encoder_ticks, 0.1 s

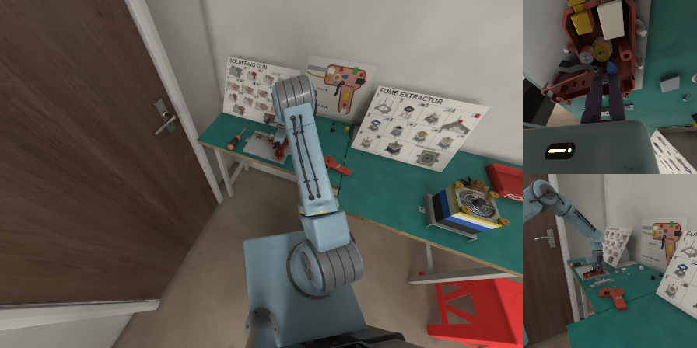R joints -7 54 -17 83 3 53 92, 658 -35 35, -1 -2 -100, 86 -52 1, 11. Torso joints 511. Head -9 55. Camera 11 174 687, 57 -9 -82, -15 -99 0
1968,2668,1855,2992,2088,2650,3089,11,511,1951,2674

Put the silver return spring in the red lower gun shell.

1968,2668,1855,2992,2088,2650,3089,21,511,1950,2674
